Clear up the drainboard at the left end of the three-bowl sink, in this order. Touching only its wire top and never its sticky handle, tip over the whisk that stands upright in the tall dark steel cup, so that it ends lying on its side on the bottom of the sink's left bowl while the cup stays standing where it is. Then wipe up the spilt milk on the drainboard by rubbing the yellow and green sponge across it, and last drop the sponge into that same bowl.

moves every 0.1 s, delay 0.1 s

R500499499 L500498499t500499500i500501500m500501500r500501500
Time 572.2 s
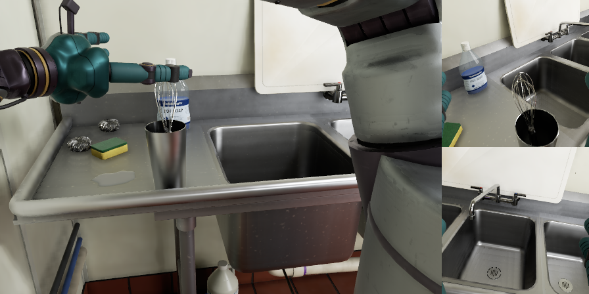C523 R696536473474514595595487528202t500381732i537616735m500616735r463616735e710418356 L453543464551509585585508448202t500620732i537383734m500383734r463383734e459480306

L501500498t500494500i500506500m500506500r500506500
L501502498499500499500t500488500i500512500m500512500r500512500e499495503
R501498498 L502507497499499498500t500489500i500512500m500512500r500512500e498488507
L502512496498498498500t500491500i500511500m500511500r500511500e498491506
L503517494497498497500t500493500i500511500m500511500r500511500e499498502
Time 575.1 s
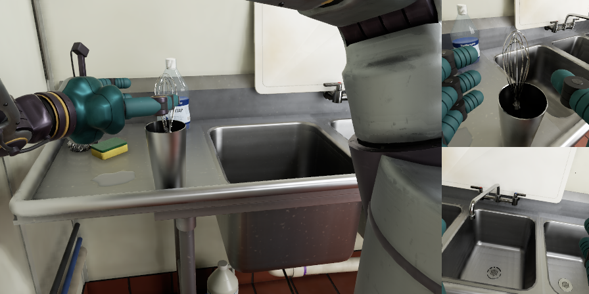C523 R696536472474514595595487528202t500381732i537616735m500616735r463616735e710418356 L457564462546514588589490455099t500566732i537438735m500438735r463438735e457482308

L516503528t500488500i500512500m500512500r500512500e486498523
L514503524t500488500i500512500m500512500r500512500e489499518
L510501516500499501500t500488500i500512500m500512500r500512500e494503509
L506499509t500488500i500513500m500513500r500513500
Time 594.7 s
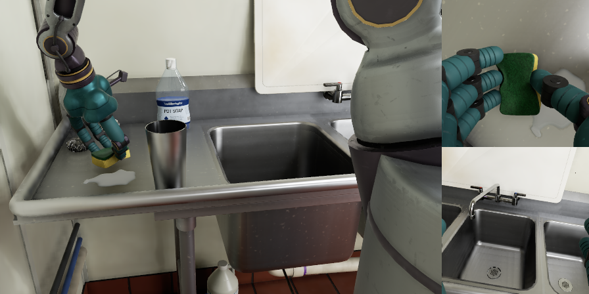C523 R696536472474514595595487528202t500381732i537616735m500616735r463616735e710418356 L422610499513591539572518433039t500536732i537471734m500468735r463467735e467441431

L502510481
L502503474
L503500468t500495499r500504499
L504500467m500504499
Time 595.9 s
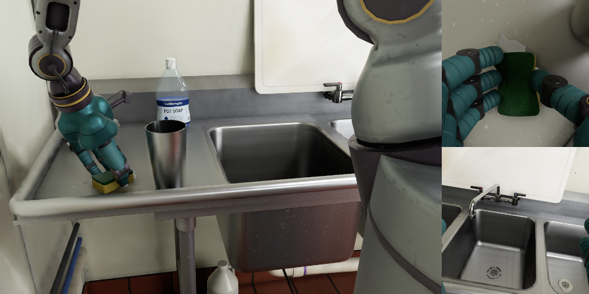C523 R696536472474514595595487528202t500381732i537616735m500616735r463616735e710418356 L431615474518591537563518425039t500535732i537471734m500467735r463467735e463437419

L513500523500510498500
L503500529500506499500t500496499r500503499
L497499532500504500500t500494498i500501500m500504499r500503499
L495499534500503500500t500493498r500504499
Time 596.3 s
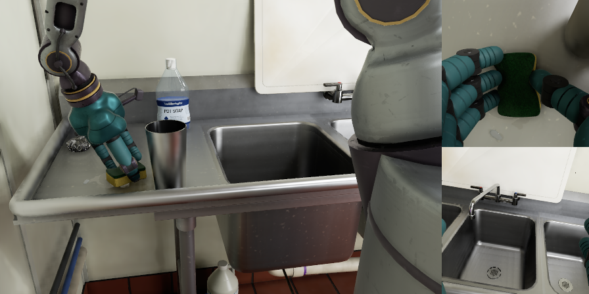C523 R696537473474514595595487528202t500381732i537616735m500616735r463616735e710418356 L437615483524591533552517416040t500536732i537471734m500468735r463468735e464440425

L493499532
L490500528
L483499519501498501500
L477499509501495501500m500504499
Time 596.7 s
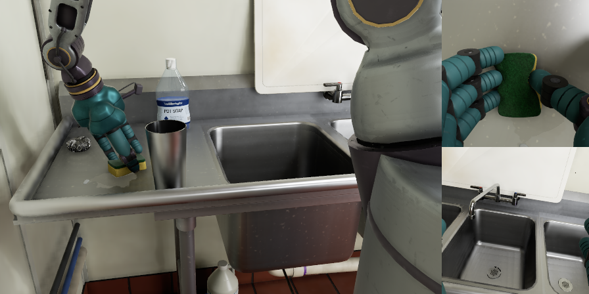C523 R696537473474514595595487528202t500381732i537616735m500616735r463616735e710418356 L434615496526591532549516415039t500535732i537472734m500468735r463469734e465445432

L470499500501493501500
R500498498 L466499495501491501500
L466499493501491501500
L469499491501491501500t500495499
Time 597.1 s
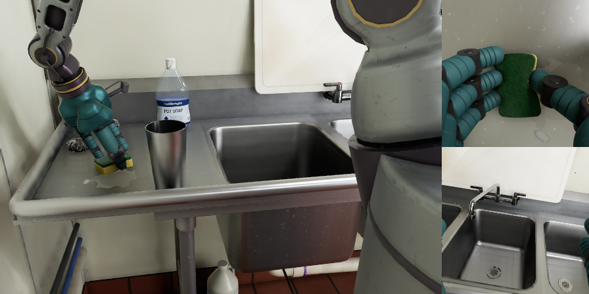C523 R696536473474514595595487528202t500381732i537616735m500616735r463616735e710418356 L423615498522592534557516419038t500535732i537472734m500468735r463469734e463449433

L477499485501491501500
L485499477500491501500
L495499470500491501500r500503500
L501499465500492501500
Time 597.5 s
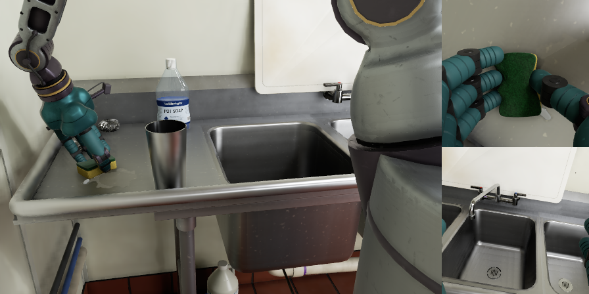C523 R696536473474514595595487528202t500381732i537616735m500616735r463616735e710418356 L413615493518591536566516427038t500534732i537472734m500468735r463468734e460449429

L505499463500492500500t500496499
L505499463500492500500r500503499
L505496465500493499500t500497499i500499500m500503499
L505491471500494499500
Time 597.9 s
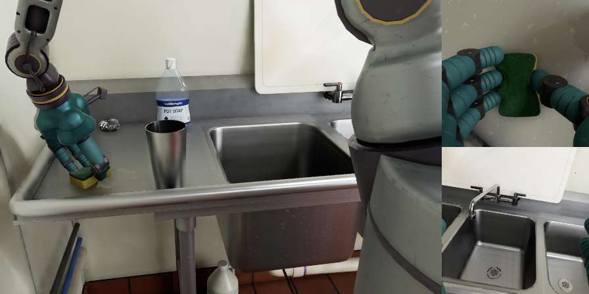C523 R696536473474514595595487528202t500381732i537616735m500616735r463616735e710418356 L413615480513591538573517434038t500534732i537472734m500468735r463467735e460443421

L506480484499495499500
L509469500499496499500t500496499
L512462515499498499500t500495499i500501500m500504499r500504499
L514463524499498499500
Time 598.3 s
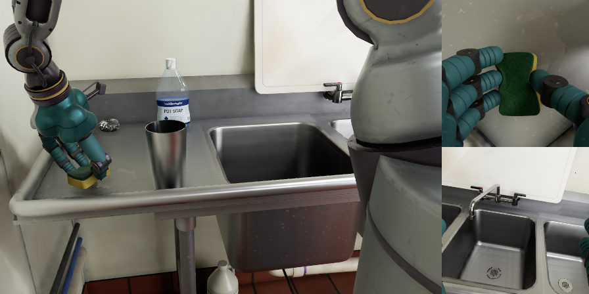C523 R696536473474514595595487528202t500381732i537616735m500616735r463616735e710418356 L416608472509591540579518442039t500535732i537471734m500468735r463467735e464434417

L514469526
L512475524500499499500
L508483517500499499500
L505489510t500496499r500503499
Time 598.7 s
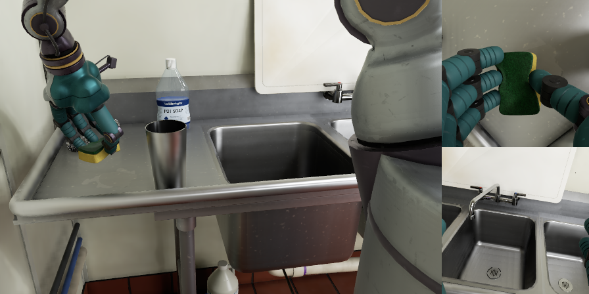C523 R696537473474514595595487528202t500381732i537616735m500616735r463616735e710418356 L422595482508591540581517444038t500535732i537472734m500468735r463468735e474425420

L503494504i500499500
Lm500503499
L501497499t500497499
hold
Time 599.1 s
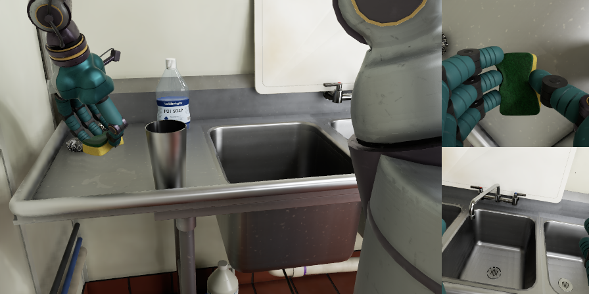C523 R696536473474514595595487528202t500381732i537616735m500616735r463616735e710418356 L423593485508592539582516445038t500535732i537472734m500468735r463468735e476424421

Lt500496499
L501499503
L502499509501499500500i500501500
L505500518m500504499
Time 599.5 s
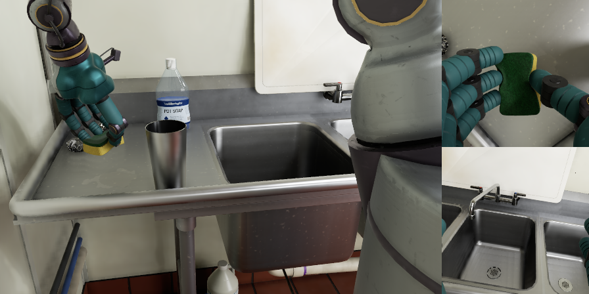C523 R696536473474514595595487528202t500381732i537616735m500616735r463616735e710418356 L423593486509591540582516445039t500535732i537471734m500468735r463468735e475424422

L508501527500498501500
L512502535500497501500
L517502540500497501500t500495499
L522502539501496501500
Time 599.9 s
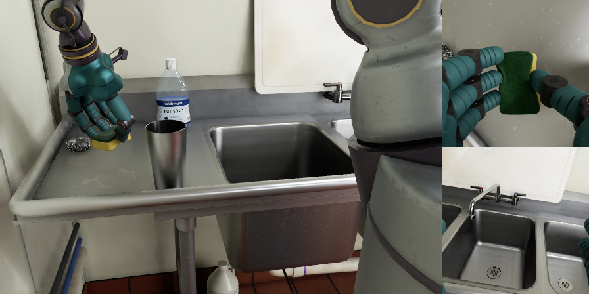C523 R696536473474514595595487528202t500381732i537616735m500616735r463616735e710418356 L425594495508591540583517446039t500535732i537472734m500468735r463468735e477426426

L527502537501495501500
L532502532501494500500t500496499m500503500
L536502529501494500500i500499501
L540502524501493500500t500497499
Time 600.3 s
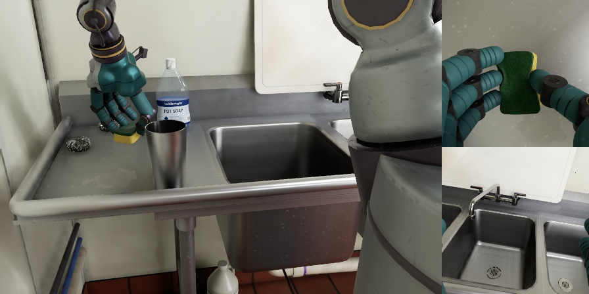C523 R696536473474514595595487528202t500381732i537616735m500616735r463616735e710418356 L437596514505591541587517453038t500535732i537472734m500468735r463468735e481427433

L544502521501493500500m500503499r500502500
L548502517500492500500
L551502514500492499500t500497499
L553502513501492499500
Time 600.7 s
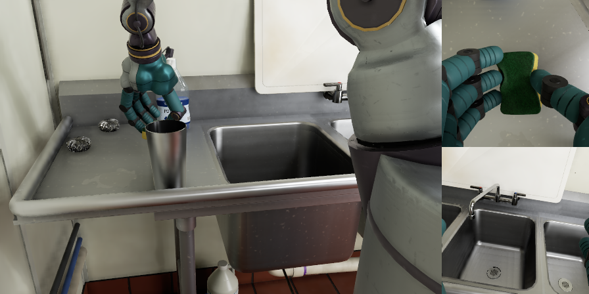C523 R696536473474514595595487528202t500381732i537616735m500616735r463616735e710418356 L452598523501591541591517462039t500535732i537471735m500468735r463467735e487424437

L552502512500492498500t500497499
L552503512500492498500
L553502514501493498500
L552504513500493498500
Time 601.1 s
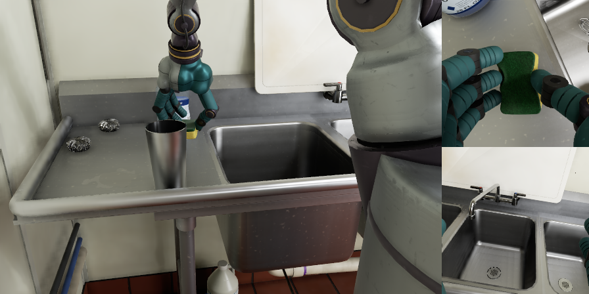C523 R696536473474514595595487528202t500381732i537616735m500616735r463616735e710418356 L474599529496591541595515474040t500536732i537471735m500468735r463467735e490423440

L551503513500493498500
L552506513501493498500
L548511511501493498500
L543515511501495498500
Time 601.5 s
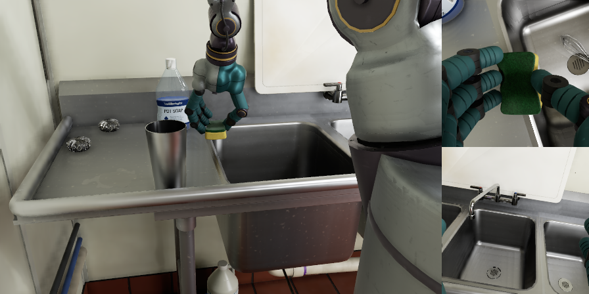C523 R696537473474514595595487528202t500381732i537616735m500616735r463616735e710418356 L498603536492591540598514487040t500536732i537471735m500468735r463467735e491427445

L540519510500496498500
L537524508500496498500
L535528507501497498500e495537526
L530532505501498498500e492542525
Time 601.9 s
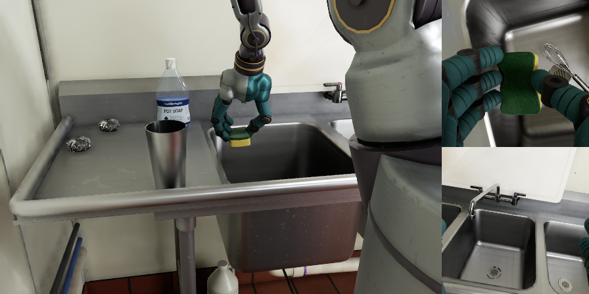C523 R696536473474514595595487528202t500381732i537616735m500616735r463616735e710418356 L516611541491592539599512496040t500536732i537471735m500468735r463467735e492437456

L526534504501499498500e494543524
L521532503501500498500e495539520
L515527501e495534515
L508518500
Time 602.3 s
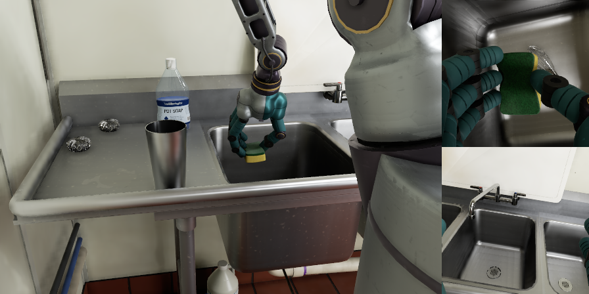C523 R696537473474514595595487528202t500381732i537616735m500616735r463616735e710418356 L527626543491592539599510498040t500536732i537471735m500468735r463467735e491454466

L505511499501501499500
hold
L500499498
hold
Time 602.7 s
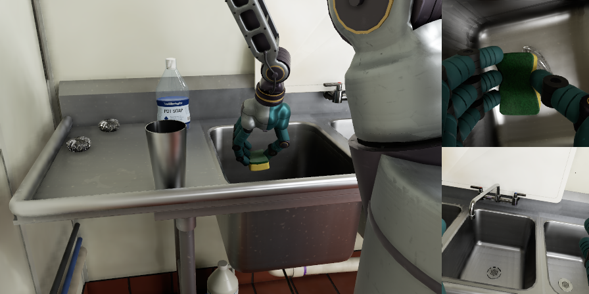C523 R696536473474514595595487528202t500381732i537616735m500616735r463616735e710418356 L530633544492592539600509498040t500536732i537471735m500468735r463467735e489460468

L500498499
hold
L500499498500499500500t500505500i500491501m500494500r500494500
L501499497500499499500t500524501i500476502m500477501r500477501
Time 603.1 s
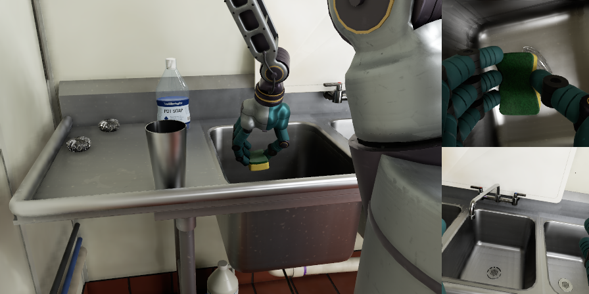C523 R696536473474514595595487528202t500381732i537616735m500616735r463616735e710418356 L530633544493592540600509498040t500536732i537471735m500468735r463467735e489460468

Lt500536500i500464501m500465500r500466500
Lt500533499i500473500m500469499r500470499
L500498499i500478498m500479498r500480498
Lm500491499
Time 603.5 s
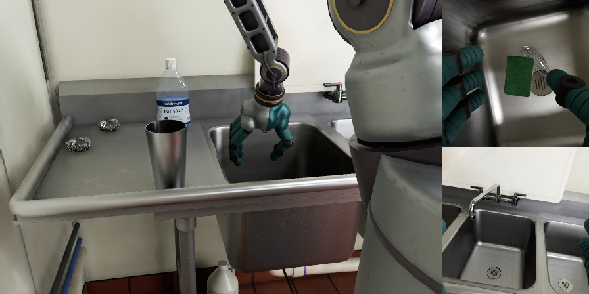C523 R696536473474514595595487528202t500381732i537616735m500616735r463616735e710418356 L530633544493592539600508498092t500561733i537443737m500441736r463441736e489461468

hold
L500497499t500501500r500499500
L500493498
L500487496
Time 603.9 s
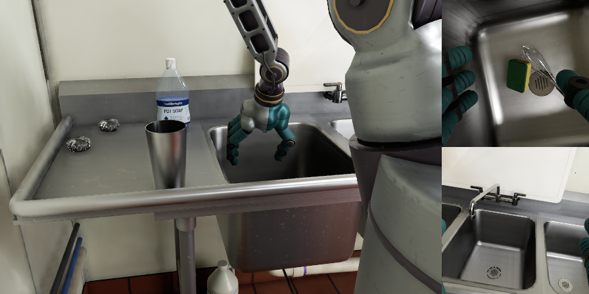C523 R696536473474514595595487528202t500381732i537616735m500616735r463616735e710418356 L530633544493592539600508498120t500575732i537428735m500428735r463427734e489461468

L500476493
L500466491
L500455489e509460483
L500448487e512454478
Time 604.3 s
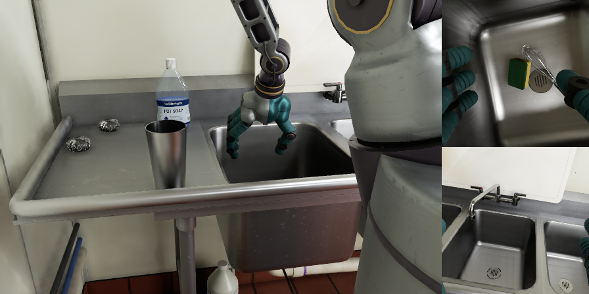C523 R696536473474514595595487528202t500381732i537616735m500616735r463616735e710418356 L530624542493591540600508498120t500575732i537428735m500428735r463427735e490452464

L499445486e517450474
L500447486e520452473
L501454488e519460475
L500462491e516469479
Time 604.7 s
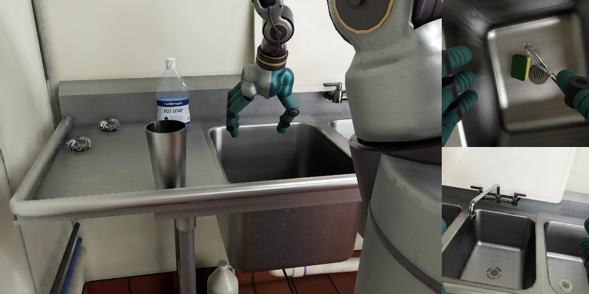C523 R696536473473514595595487528202t500381732i537616735m500616735r463616735e710418356 L530603536493591540600508498120t500575732i537428735m500428735r463427735e496431453

L500474493e511480486
L500483496
L500492497
L499496498
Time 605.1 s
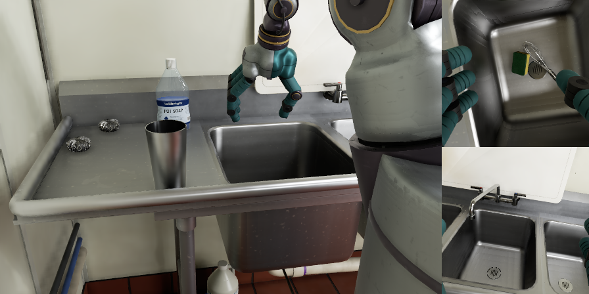C523 R696536473473514595595487528202t500381732i537616735m500616735r463616735e710418356 L530592534493591540600508498120t500575732i537428735m500428735r463427735e500420445

hold
hold
hold
hold
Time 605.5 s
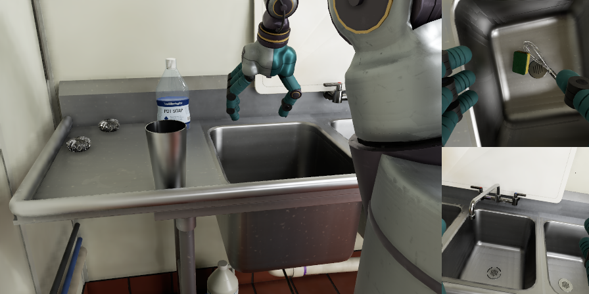C523 R696536473474514595595487528202t500381732i537616735m500616735r463616735e710418356 L530591534493592539600508498120t500575732i537428735m500428735r463427735e501420444

hold
hold
hold
hold
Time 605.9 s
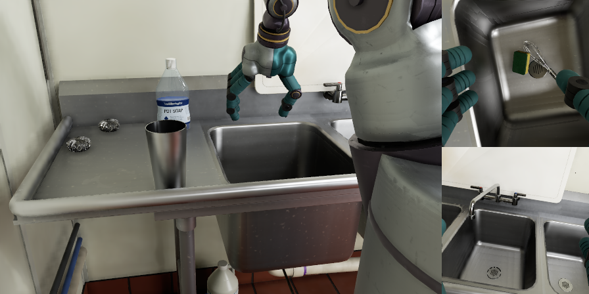C523 R696536473474514595595487528202t500381732i537616735m500616735r463616735e710418356 L530590534493592539600508498120t500575732i537428735m500428735r463427735e501420444

hold
hold
hold
hold
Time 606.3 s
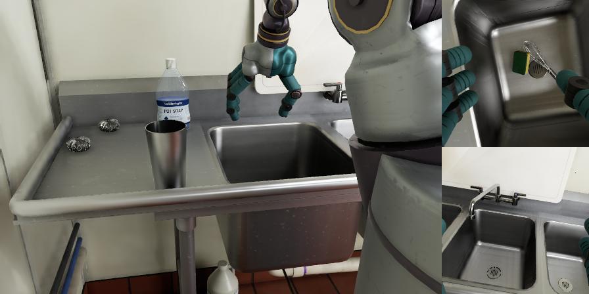C523 R696536473474514595595487528202t500381732i537616735m500616735r463616735e710418356 L530591534493592539600508498120t500575732i537428735m500428735r463427735e501420444

hold
hold
hold
hold
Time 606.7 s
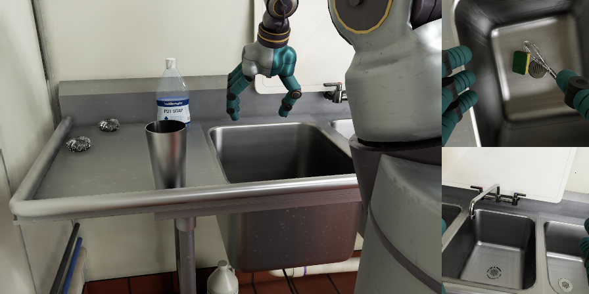C523 R696536473474514595595487528202t500381732i537616735m500616735r463616735e710418356 L530591534493592539600508498120t500575732i537428735m500428735r463427735e501420444

hold
hold
hold
hold
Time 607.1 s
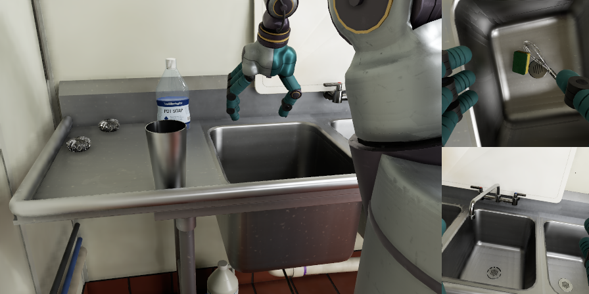C523 R696536473474514595595487528202t500381732i537616735m500616735r463616735e710418356 L530591534493592539600508498120t500575732i537428735m500428735r463427735e501420444

done
